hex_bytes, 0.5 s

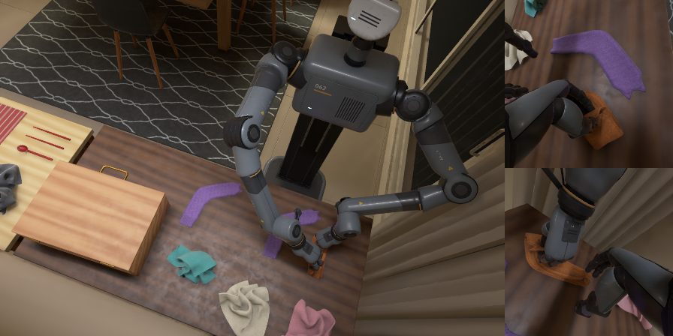R 291 1178 242, 1 100 -2, 87 -1 -50, 60, tips 17 8 123, 27 85 125, 6 85 124, -16 85 121. L 407 1244 327, 45 88 15, 83 -48 28, 8, tips 18 -38 122, 25 -63 124, 6 -64 124, -14 -63 122. Base. Camera 2074, 7 89 45, 100 -8 0

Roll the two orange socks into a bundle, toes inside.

8008008008008008005EC8008008008008008008008008008008008007FF8187E99688017FF7367F78557FE8027C77FE8007938047F67A17EF800800800
